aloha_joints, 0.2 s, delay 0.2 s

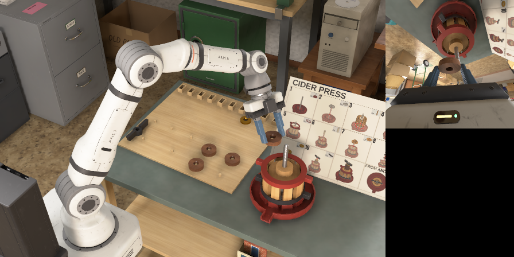R joints 28 28 88 -35 69 107, 504 -371 251, -27 -46 -85, 86 -51 0, 52. Torso joints 447. Base. Camera -603 -826 1303, 63 42 -65, 52 -85 -5
[0.490, 0.495, 1.539, -0.604, 1.204, 1.866, 0.48, 0.447, 0.000, 0.000, 0.000]

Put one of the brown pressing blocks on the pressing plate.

[0.548, 0.555, 1.411, -0.596, 1.244, 1.800, 0.39, 0.447, 0.000, 0.000, 0.000]
